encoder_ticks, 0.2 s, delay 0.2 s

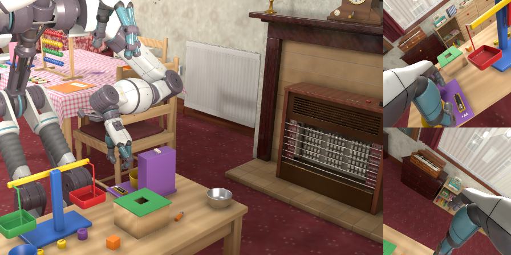R joints 119 44 -61 106 -116 97 -127, 773 -166 603, 0 0 -100, 100 0 0, 119, tips 21 -14 152, 30 130 154, 6 130 155. L joints 48 46 -65 138 -4 -86 70, 451 80 107, 5 0 -100, -100 8 -5, 29, tips 24 -24 133, 24 -92 135, 8 -54 93. Torso joints 375. Camera 1652 -808 784, -65 68 -33, 71 70 3
3407,2549,1354,3254,728,3151,606,119,21,-14,152,30,130,154,6,130,155,2597,2570,1304,3623,2007,1071,2841,29,24,-24,133,24,-92,135,8,-54,93,375

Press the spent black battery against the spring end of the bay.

3408,2548,1354,3254,728,3151,606,119,21,-14,152,30,130,154,6,130,155,2589,2577,1302,3622,1991,1084,2846,29,24,-24,133,24,-92,135,9,-54,93,375
